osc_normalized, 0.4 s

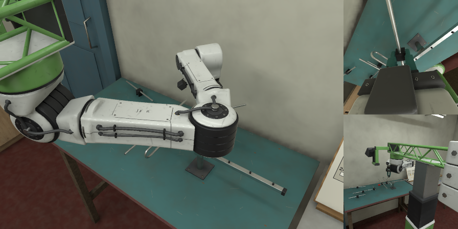R 796 -144 988, 0 0 -100, -60 -80 0, 25. Base. Camera 124 -540 1656, 58 49 -65, 60 -80 -5

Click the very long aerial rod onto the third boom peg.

[-0.265, 0.011, -0.020, 0.007, 0.000, 0.454, 0.99, 0.000, 0.000, 0.000]
